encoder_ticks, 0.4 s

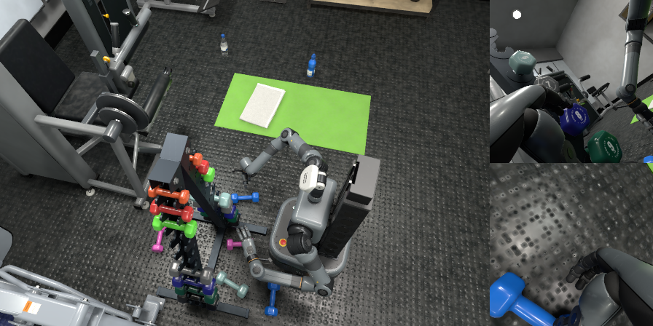R joints 58 57 -97 89 77 -50 116, 521 -238 109, -25 56 -79, 30 -73 -61, 53, tips 17 12 123, 27 81 125, 6 81 124, -13 41 66. L joints -43 21 5 123 -61 53 79, 351 187 357, 53 -57 -62, -41 47 -78, 96, tips 17 13 122, 29 -106 123, 6 -107 125, -18 -107 121. Torso joints 81. Base. Camera 69 760 2234, 21 -47 -86, -94 -35 -4
2704,2695,948,3058,2923,1481,3371,53,17,12,123,27,81,125,6,81,124,-13,41,66,1554,2290,2107,3448,1351,2654,2948,96,17,13,122,29,-106,123,6,-107,125,-18,-107,121,81,0,0,2048

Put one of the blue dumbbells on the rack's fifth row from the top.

2696,2623,911,3066,2763,1446,3545,53,17,12,123,27,82,125,6,81,124,-13,41,66,1554,2290,2107,3448,1351,2654,2948,96,17,13,122,29,-106,124,6,-107,125,-18,-107,121,81,0,0,2048
